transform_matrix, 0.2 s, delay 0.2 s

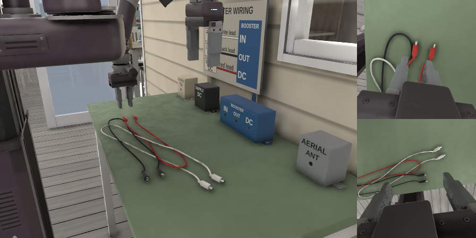R 324 -132 1045, 0 0 -100, 0 -100 0, 94. L 213 287 828, 0 0 -100, 100 6 0, 30. Base. Camera 5 -737 1145, 36 86 -35, 92 -39 -2
right matrix: 1.000 0.000 -0.002 0.324 0.000 -1.000 -0.001 -0.132 -0.002 0.001 -1.000 1.045; gripper: 0.094
left matrix: -0.060 0.998 0.002 0.213 0.998 0.060 0.001 0.287 0.001 0.002 -1.000 0.828; gripper: 0.030
base: 0.000 0.000 0.000

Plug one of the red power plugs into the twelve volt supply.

right matrix: 1.000 0.000 -0.001 0.324 0.000 -1.000 0.000 -0.132 -0.001 0.000 -1.000 1.045
left matrix: -0.080 0.997 0.000 0.210 0.997 0.080 0.000 0.286 0.000 0.000 -1.000 0.804
